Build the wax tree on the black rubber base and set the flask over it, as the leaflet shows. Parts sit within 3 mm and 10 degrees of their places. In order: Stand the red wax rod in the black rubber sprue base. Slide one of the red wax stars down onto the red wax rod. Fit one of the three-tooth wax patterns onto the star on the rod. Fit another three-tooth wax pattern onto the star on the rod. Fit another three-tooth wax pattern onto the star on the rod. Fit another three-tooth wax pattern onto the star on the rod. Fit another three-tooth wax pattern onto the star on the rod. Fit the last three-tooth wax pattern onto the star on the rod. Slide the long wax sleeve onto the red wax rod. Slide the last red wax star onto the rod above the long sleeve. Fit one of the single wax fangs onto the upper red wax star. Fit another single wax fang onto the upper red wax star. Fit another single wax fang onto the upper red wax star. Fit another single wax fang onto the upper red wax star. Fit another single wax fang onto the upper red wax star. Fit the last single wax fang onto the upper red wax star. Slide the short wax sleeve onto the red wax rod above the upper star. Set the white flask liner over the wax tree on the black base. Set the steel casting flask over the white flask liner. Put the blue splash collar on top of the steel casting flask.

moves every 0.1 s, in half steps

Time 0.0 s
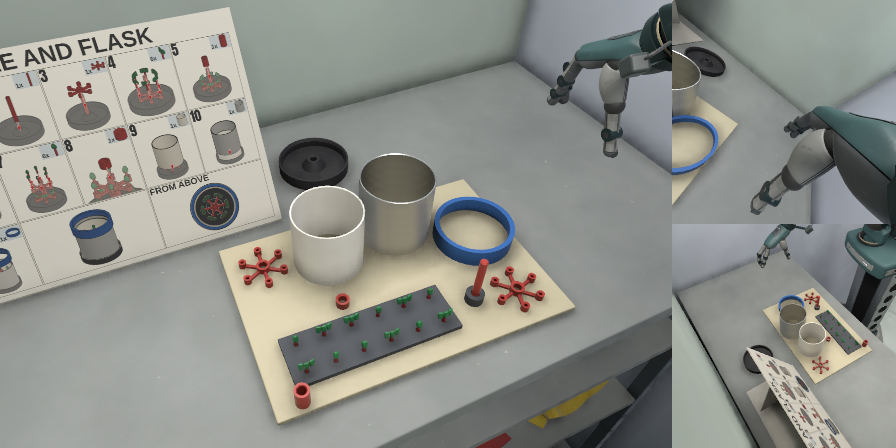C547 R577603392500600500473500596096t515488623i521606624m504606625e609506292

hold
R500498500
R500490500e500490500
R500478500e500478500
R500468500e499466502
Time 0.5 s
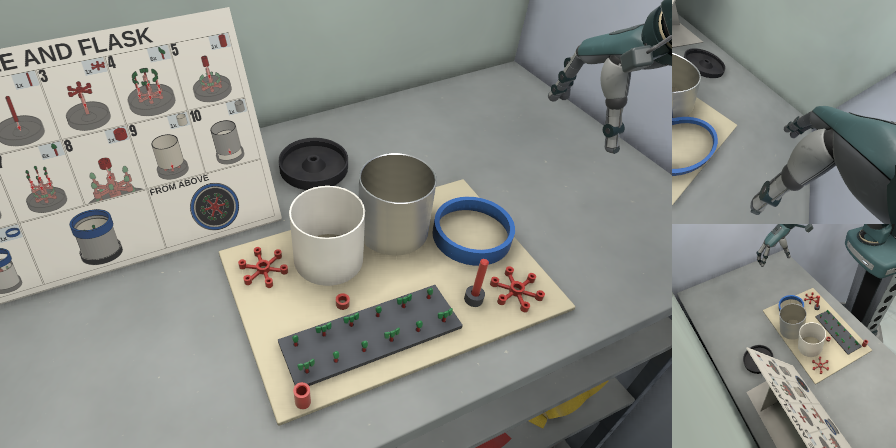C547 R577601392500600500473500596096t515488623i521606624m504606625e609504292

R500460500e500460500
R500450500e501456496
R500448500e502456494
R500452500e501458498
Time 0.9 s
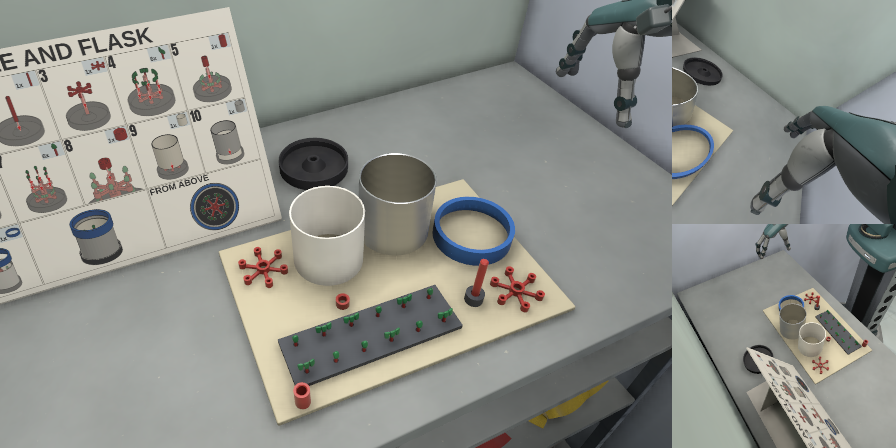C547 R577591391500600500473500596096t515488623i521606624m504606625e609495291

R502458501e500458500
R502458501e500458500
R500460500e500458500
R500458500e500458500
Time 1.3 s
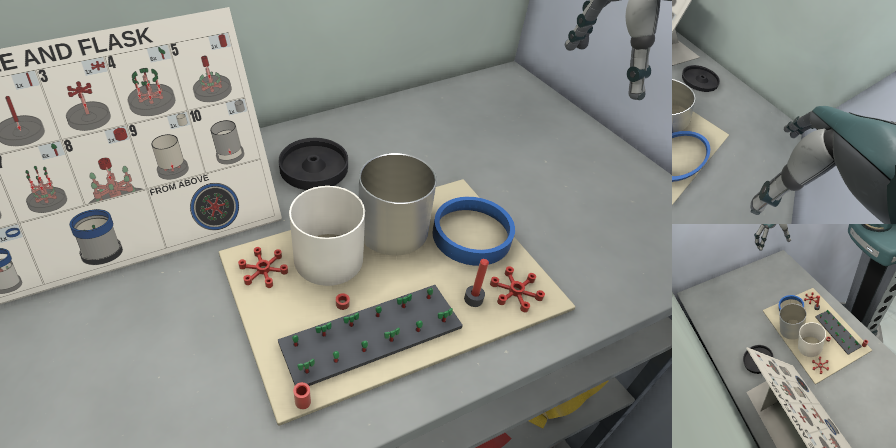C547 R577582392500600500473500596096t515488623i521606624m504606625e609486291

R500456500e500458500
R500458500e500458500
R500460500e500458500
R500460500e500458500
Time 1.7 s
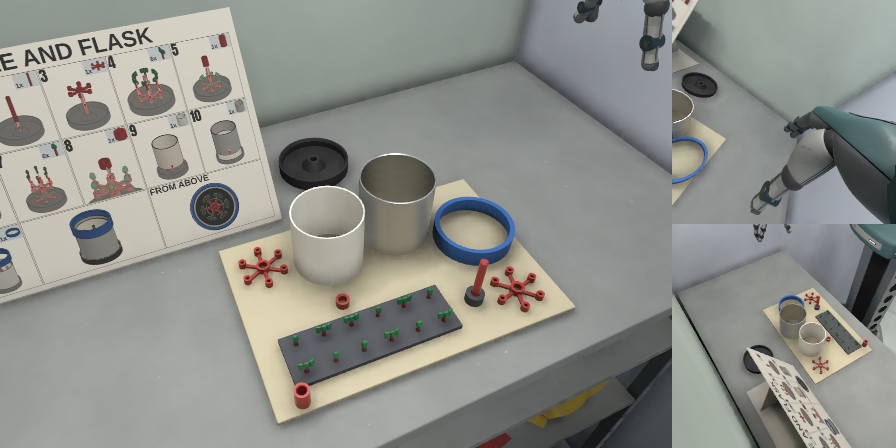C547 R577573392500600500473500596096t515488623i521606624m504606625e609477291

R500456500e500458500
R500456500e500456500
R500458500e500456500
R500460500e499458502
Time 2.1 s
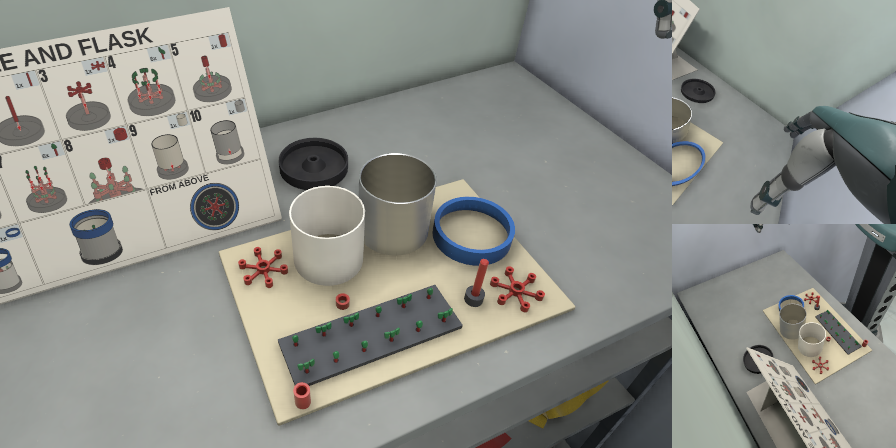C547 R577564392500600500473500596096t515488623i521606624m504606625e609468291

R500458500e500458500
R500456500e500458500
R500458500e500458500
R500460500e500458500
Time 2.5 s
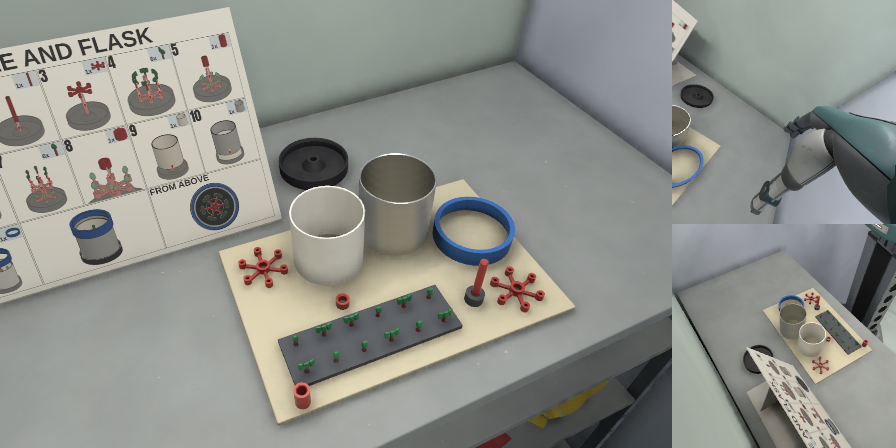C547 R577555392500600500473500596096t515488623i521606624m504606625e609459291

R500464500e500458503
R500472500e498460506
R500484500e499474504
hold
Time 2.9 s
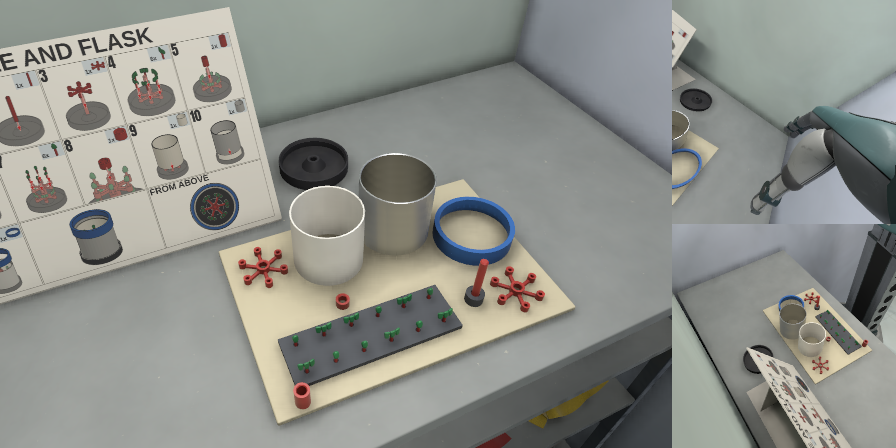C547 R576549392500600500473500596096t515488623i521606624m504606625e609451292

R501498498
hold
hold
hold
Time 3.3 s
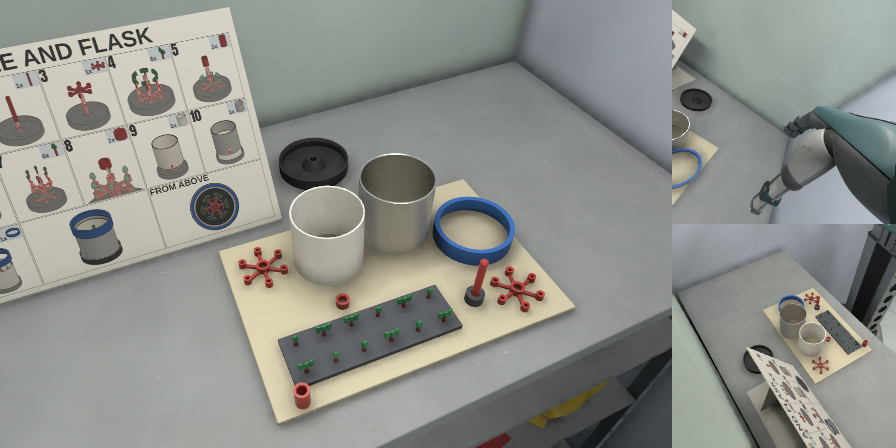C547 R577549391500600500473500596096t515488623i521606624m504606625e609452292

B501500502
B507500513
B517500532
R497502503 B527501550
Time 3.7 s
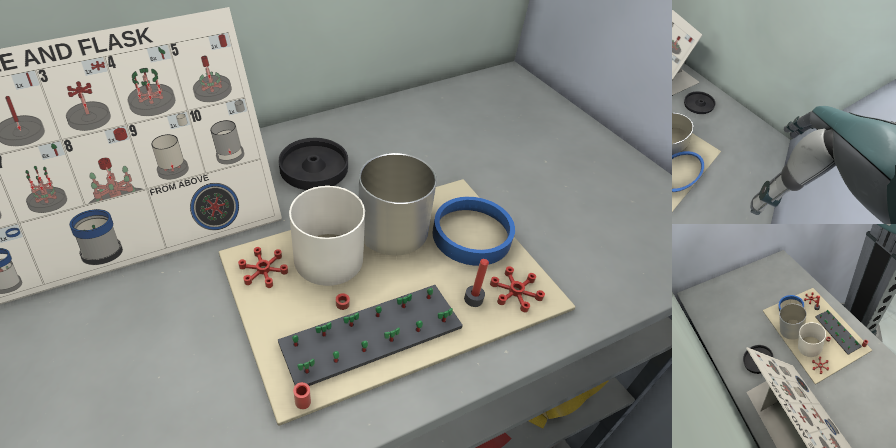C547 R571549392499600500469500595096t515488623i521606624m504606625e607452294

R495504506 B532502560
R496502502 B533502562
B530502555
B523501541
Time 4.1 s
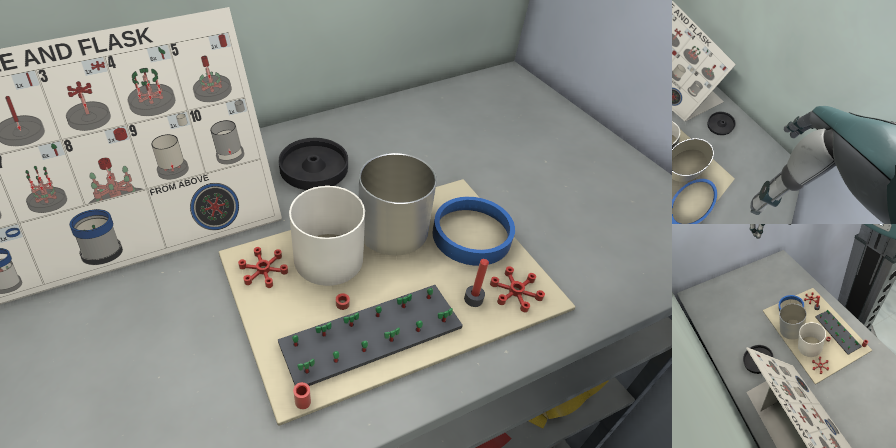C547 R543549395500600500453500588096t515488623i521606624m504606625e596452304

R503498500 B513500522
hold
R504496498
hold
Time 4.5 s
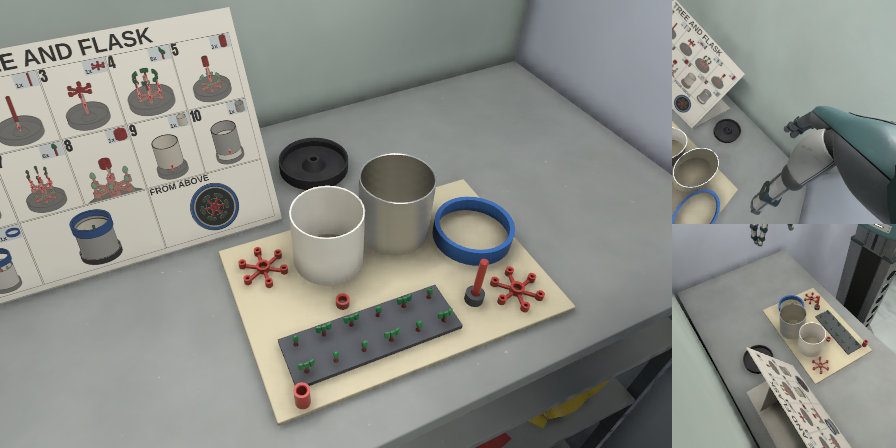C547 R537549395500600500450500586096t515488623i521606624m504606625e593452306

hold
Rt503501500i500499500m500499500
Rt499509501m500485501
Rt498514502i501486503m500483501
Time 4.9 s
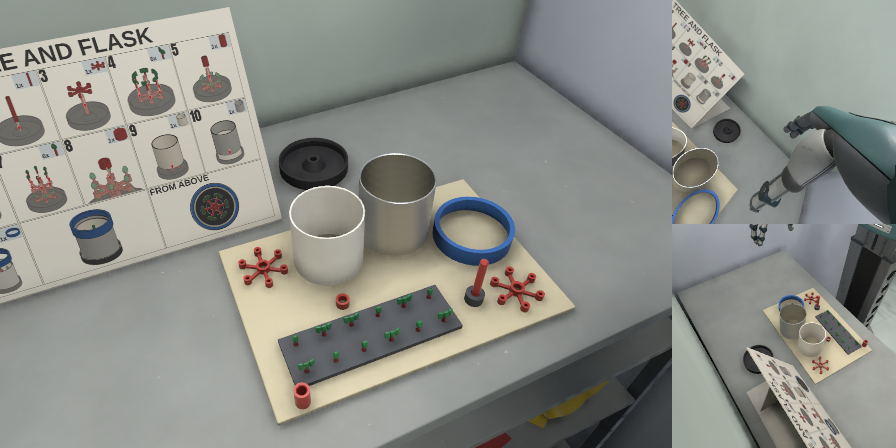C547 R537549395500600500450500587096t517491624i521604624m504603626e593452306

Rt498518502i502483504m499486502
Rt500518500i503483503m499484499
Ri501483501m499484498
Ri500483500m500484498
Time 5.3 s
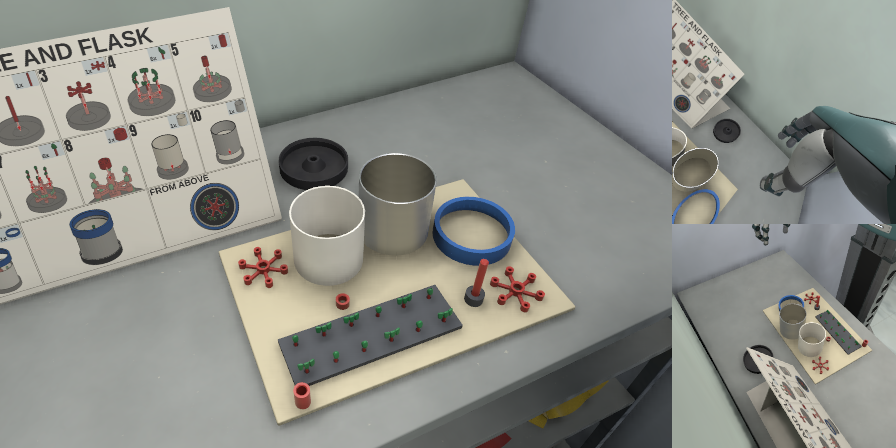C547 R537549395500600500450500587056t515511625i524584628m503581626e593452306

Ri499483499m501487499
Ri499483498m501488499
Ri498484497m501488498
Ri498484495m500488497
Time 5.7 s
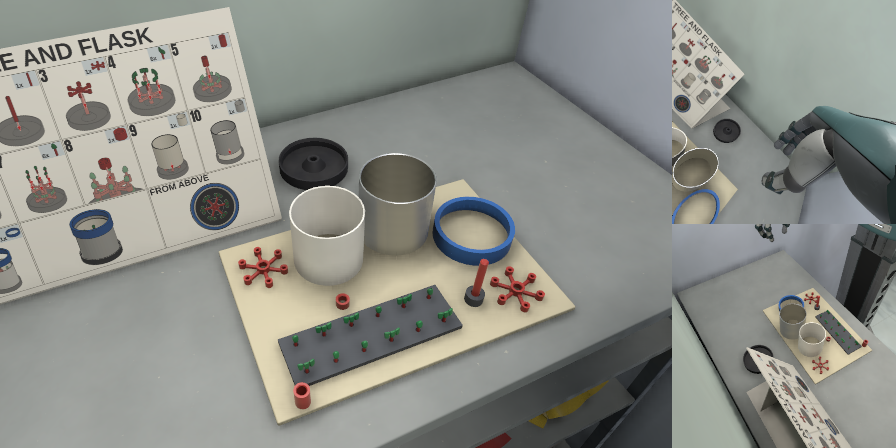C547 R537549395500600500450500587035t515514624i522563626m504565624e593452306

Ri498484494m500488496
Ri499487494m500488496
R501500498i499491495m501489496
R502502491497504500500i500495497
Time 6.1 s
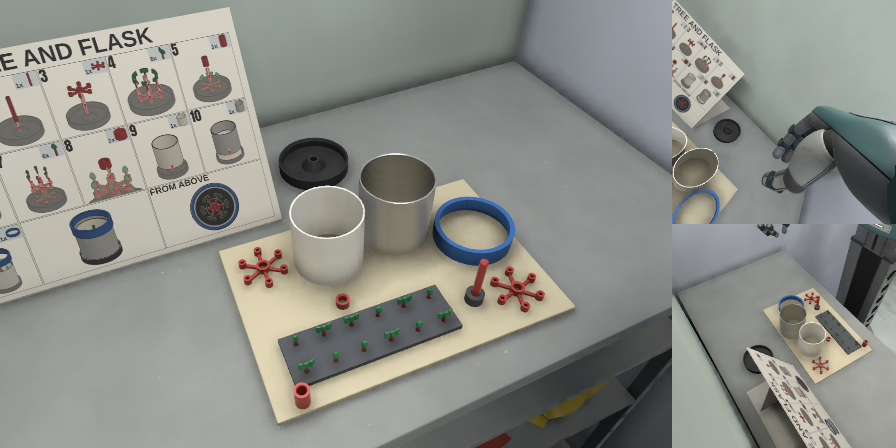C547 R537549395500600500450500587019t515514624i520545619m504550619e593452306

R504510483495506503500
R503534474492510504500
R504560467489512504500
R505584460485514506500
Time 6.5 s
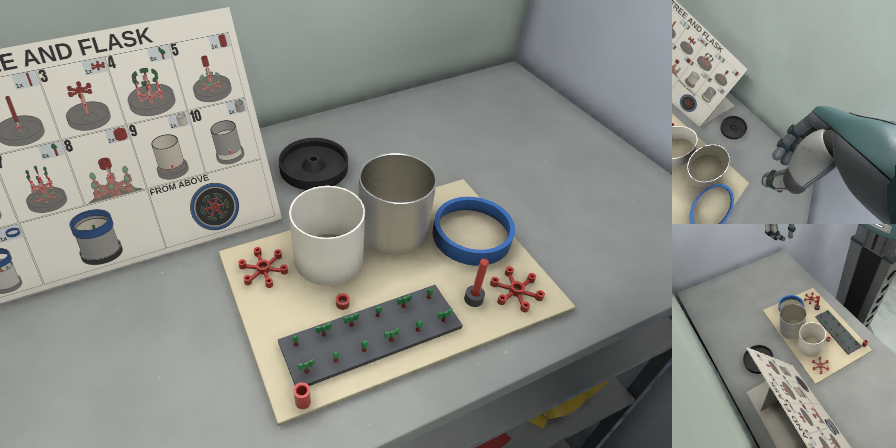C547 R538556389497600494455504589016t515514624i520543618m505546618e593452307

R505598453485516506500
R507604447484518507500
R508606442484518507500
R508608442482518506500
